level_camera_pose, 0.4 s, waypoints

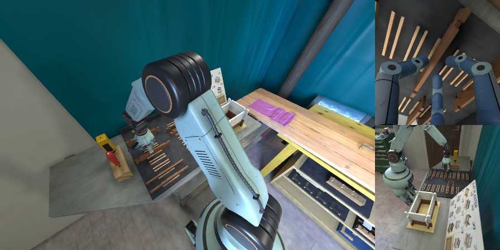R -219 607 384, 0 100 0, -59 0 81, 32, tips 0 -24 147, 21 12 146, -20 12 146. Base. Head -36 47. Camera 691, 0 73 68, 100 0 0
R445652346500600500441500581032t500500500i500500500m500500500 B500500500 E500500

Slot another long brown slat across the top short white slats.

R445657346500600500441500581031i499500500
